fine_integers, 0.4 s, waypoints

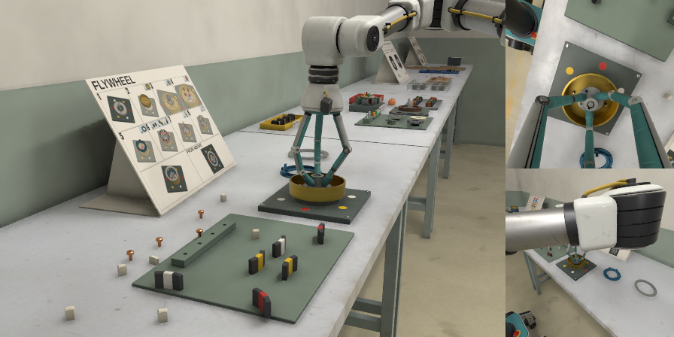R 509 -150 46, 2 0 -100, 99 -14 2, 20, tips 0 -14 198, 14 9 198, -17 9 198. Base. Camera 208 857 356, 39 -88 -26, -91 -41 0
50908,-15025,4613,23621,20536,199,1978,0,-1356,19816,1401,875,19811,-1662,877,19848,0,0,0

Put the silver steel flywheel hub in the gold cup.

50925,-14938,3891,23622,20546,229,2419,0,859,19007,-2116,-1052,17955,2128,-944,17947,-4,3,0
